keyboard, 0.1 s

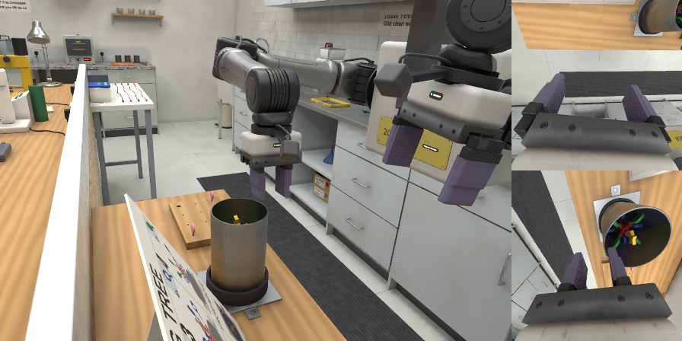R 37 265 580, 4 100 -9, -92 0 -40, 36. L 203 147 383, -17 99 0, -24 -4 97, 94. Camera 1306, 1 37 93, 100 -4 0

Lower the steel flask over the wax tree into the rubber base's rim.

R> d9 r5 w13 k4 l2 z13
